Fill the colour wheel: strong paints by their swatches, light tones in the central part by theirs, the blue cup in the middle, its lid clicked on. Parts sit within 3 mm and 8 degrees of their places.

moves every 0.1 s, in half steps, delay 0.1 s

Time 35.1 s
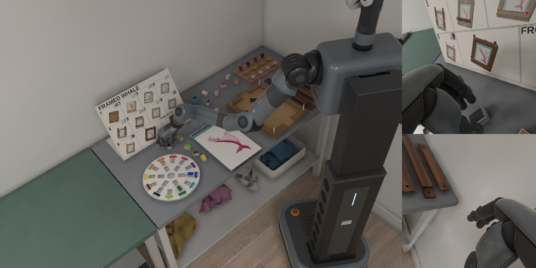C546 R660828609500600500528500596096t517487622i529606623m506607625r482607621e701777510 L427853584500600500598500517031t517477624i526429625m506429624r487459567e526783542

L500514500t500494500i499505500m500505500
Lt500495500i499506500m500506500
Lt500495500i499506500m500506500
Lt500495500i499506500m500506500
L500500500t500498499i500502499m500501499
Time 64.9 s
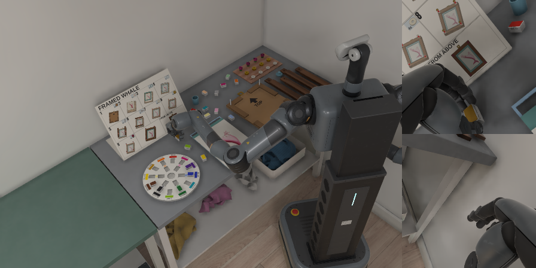C546 R660881609500600500528500596096t517487622i529606623m506607625r482607621e701829510 L438852594500600500558500419025t517475623i525432625m506433625r487460564e510800505

L455486418498480500500e512488473
L452488413498476500500r500500497e512488475
L452488413500476500500e512492479
L450492411500474500500
L452496411500476500500r500499498
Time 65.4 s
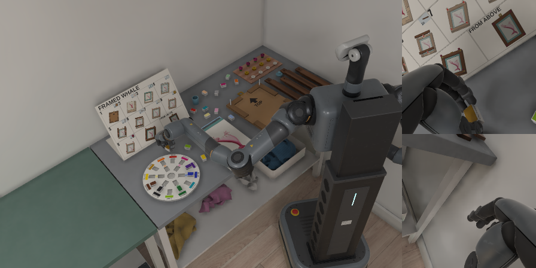C546 R660881609500600500528500596096t517487622i529606623m506607625r482607621e701829510 L426849572500600500573500431025t517475623i525433624m506434624r487460560e514798499

L454498414498478500500
L459504424498482500500
L465508439500486502500r500499499
L478510458500490502500
L486510475
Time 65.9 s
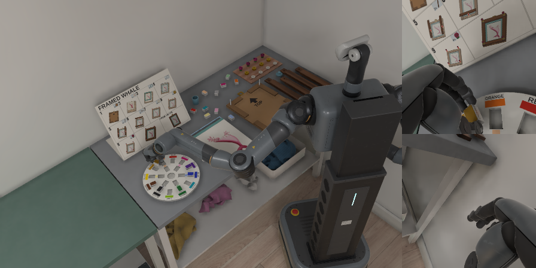C546 R660881609500600500528500596096t517487622i529606623m506607625r482607621e701829510 L414849551500600500584500446025t517475623i525433624m506434624r487459558e515798497

L493506487
hold
hold
hold
L502502502500504500500
L502504504500506500500
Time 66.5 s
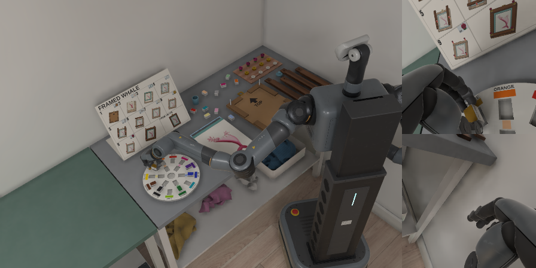C546 R660881609500600500528500596096t517487622i529606623m506607625r482607621e701829510 L412850547500600500585500448025t517475623i525433624m506434624r487458557e515798497

L500506504
L500506502500502500500
L500506500
L500508500
L502508500
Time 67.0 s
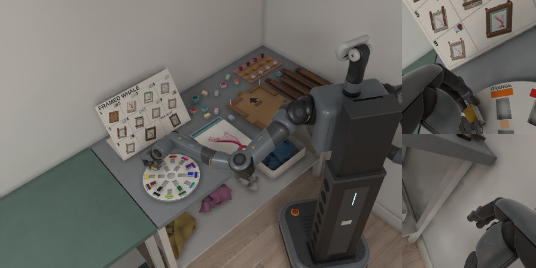C546 R660881609500600500528500596096t517487622i529606623m506607625r482607621e701829510 L413852548500600500584500445025t517475623i525433624m506434624r487458557e515799498

L502508500
hold
L500502500
hold
hold
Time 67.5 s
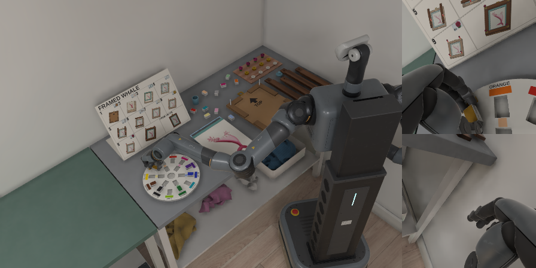C546 R660881609500600500528500596096t517487622i529606623m506607625r482607621e701829510 L413853548500600500584500445025t517475623i525433624m506434624r487458557e515799498

Lt500492499i500503500m500504499
L500502500t500499500i500500501m500501500
Lt500501500i500499500m500499500
Lt500501500i500498500m500498500
Lt500502500i500497500m500498500
Lt500502500i500496500m500497500
Lt500506500i501492500m500493500r500501503
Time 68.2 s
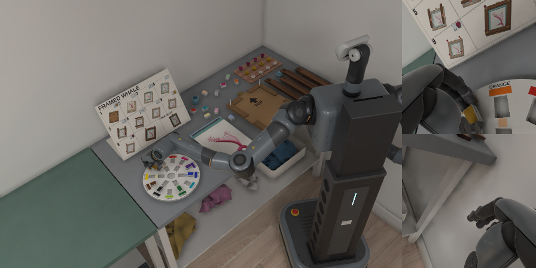C546 R660881609500600500528500596096t517487622i529606623m506607625r482607621e701829510 L413853548499600500584501445029t517478623i525432625m506432625r487458557e515799498

Li501491500m500493500r500501505
L500498500t500505500i501491500m500494500r500501505
L500492500t500496500i500501500m500502500r500501507
L500482500t500492499r500501505
L502474502t501486498i499508499m500507498r500500501
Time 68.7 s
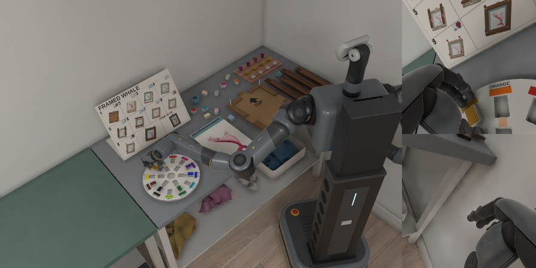C546 R660881609500600500528500596096t517487622i529606623m506607625r482607621e701829510 L413853548500600500584500445042t517483623i526423624m506425625r487459563e515799498

L511476511t500498500i500502500m500502500r500500501
L524480524500502500500t500500501m500501500e503488488
L540488546500506500500t500496500i500502500m500503500r500500499e509496487
L555492563500508500500t500501500i500499500m500500501r500500501e517524493
L566494574500510500500t500503500i500501500e516532497
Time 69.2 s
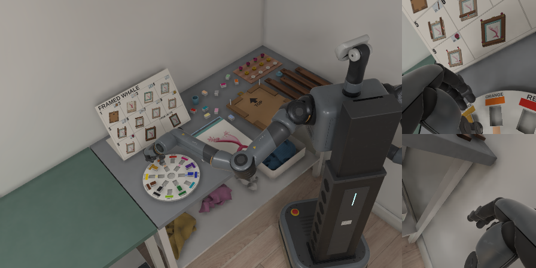C546 R660881609500600500528500596096t517487622i529606623m506607625r482607621e701829510 L418848553500600500582500443029t517474623i526428624m506431624r487460566e516797495

L571494583500512500500
L573496587500514498500m500499500
L572498589500514498500
L568498590500514500500
L566498590500514500500
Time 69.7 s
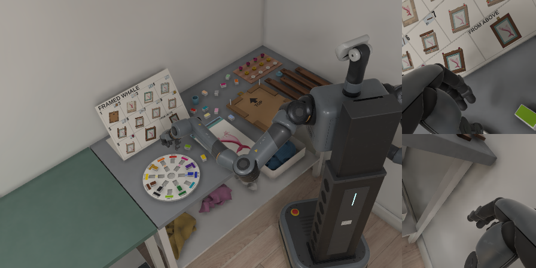C546 R660881609500600500528500596096t517487622i529606623m506607625r482607621e701829510 L436847575500600500576500435031t517477623i526429624m506430625r487460567e519802495

L566498590500514500500
L566498592502514498500
L562498594502514498500
L562498596500516500500e470498542
L560500594500516500500e470496545
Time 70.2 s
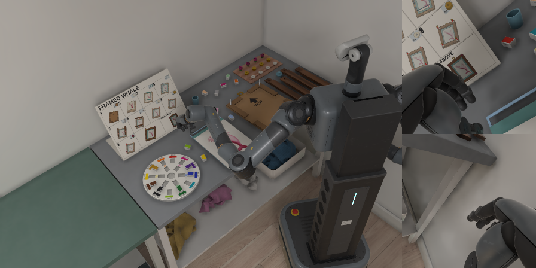C546 R660881609500600500528500596096t517487622i529606623m506607625r482607621e701829510 L454846600500600500567500425031t517477623i526429624m506430625r487460567e514805503

L560500596500516500500e469498553
L558500598502516500500e468498561
L555500599502516500500
L553502599500516498500
L551502601500516498500
